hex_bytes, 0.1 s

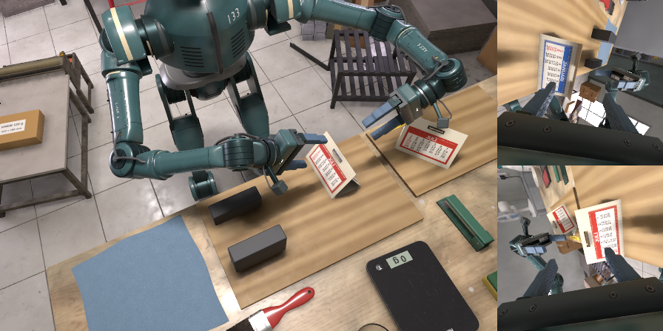R 117 744 486, 80 50 33, -46 86 -20, 80. L 274 745 552, -80 50 -34, -46 -87 -20, 80. Base. Camera 908, -4 85 52, 100 5 0

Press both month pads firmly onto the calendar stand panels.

done
